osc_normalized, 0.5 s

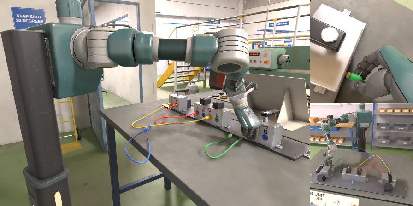R 567 -445 52, 35 18 -92, -37 -88 -31, 7, tips 15 35 124, 24 58 125, 6 56 125, -10 40 65, -21 39 58. Base. Camera -296 -661 415, 73 63 -26, 65 -76 -2

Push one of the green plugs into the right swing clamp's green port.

[0.010, 0.014, 0.008, 0.015, 0.060, -0.105, 1.00, -0.001, 0.008, -0.003, -0.001, -0.008, -0.002, -0.002, -0.014, -0.006, 0.001, 0.000, -0.028, -0.002, 0.005, -0.021, 0.000, 0.000, 0.000]
